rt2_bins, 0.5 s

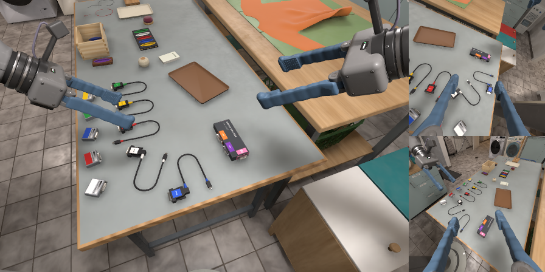R 441 -106 337, 41 68 -61, 90 -43 12, 92. L 434 222 246, 29 -63 -72, -82 -55 16, 92. Camera 95 6 600, 62 5 -79, 7 -100 0

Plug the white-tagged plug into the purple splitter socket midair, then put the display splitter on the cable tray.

0 152 104 97 118 136 156 66 178 77 106 144 140 197 66
